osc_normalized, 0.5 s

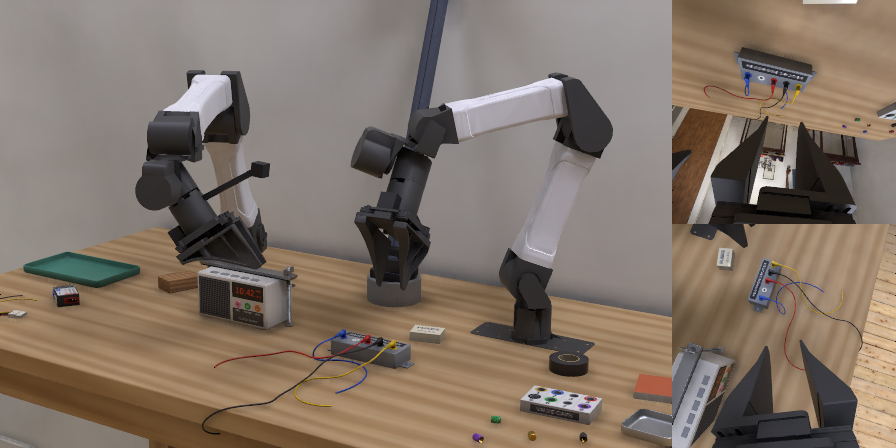R 377 -30 961, -15 55 -82, 88 46 14, 40. L 254 142 924, 57 3 -82, -3 100 1, 40. Camera 1723 988 1438, -81 -53 -24, -54 84 0

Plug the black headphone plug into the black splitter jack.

done
